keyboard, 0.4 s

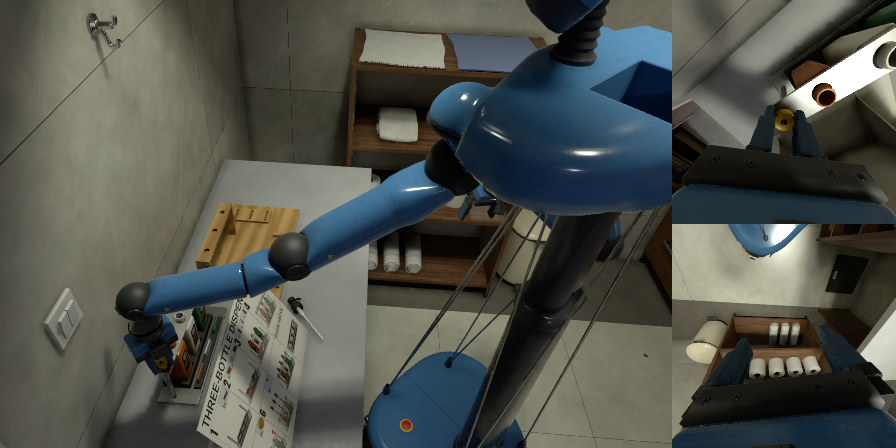R 473 1020 1179, -14 97 20, -97 -9 -22, 94. L -375 997 614, 0 100 0, 75 0 66, 27. Base. Camera 1979, 2 67 74, 100 -2 0

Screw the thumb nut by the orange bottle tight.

L> e47 x13
